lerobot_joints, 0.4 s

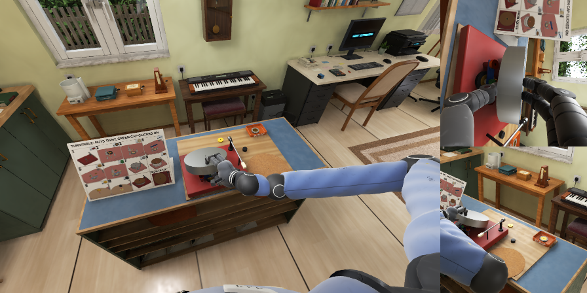R joints 53 52 -95 134 13 -57 71, 643 -36 1024, 74 43 -52, 52 14 84, 38, tips 0 -35 177, 15 25 178, -15 26 178. Torso joints 867. Base. Head -7 46. Camera 135 -16 1684, 69 -8 -72, -12 -99 0
{"j1.pos": 53.0, "j2.pos": 51.6, "j3.pos": -95.5, "j4.pos": 133.8, "j5.pos": 12.8, "j6.pos": -56.6, "j7.pos": 70.9, "grip.pos": 25, "thumb_x.pos": 0.0, "thumb_y.pos": -35.0, "thumb_z.pos": 176.6, "index_x.pos": 15.2, "index_y.pos": 25.5, "index_z.pos": 177.5, "middle_x.pos": -15.2, "middle_y.pos": 25.8, "middle_z.pos": 178.2, "t1.pos": 867.4, "forward.pos": 0.0, "left.pos": 0.0, "turn_left.pos": 0.0, "pan.pos": -6.8, "tilt.pos": 45.8}

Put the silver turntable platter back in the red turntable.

{"j1.pos": 52.3, "j2.pos": 52.4, "j3.pos": -96.7, "j4.pos": 132.9, "j5.pos": 17.1, "j6.pos": -55.7, "j7.pos": 60.5, "grip.pos": 31, "thumb_x.pos": 0.0, "thumb_y.pos": -40.6, "thumb_z.pos": 176.7, "index_x.pos": 15.2, "index_y.pos": 31.0, "index_z.pos": 177.7, "middle_x.pos": -15.2, "middle_y.pos": 31.4, "middle_z.pos": 178.3, "t1.pos": 866.9, "forward.pos": 0.1, "left.pos": -0.1, "turn_left.pos": 0.0, "pan.pos": -6.7, "tilt.pos": 45.8}
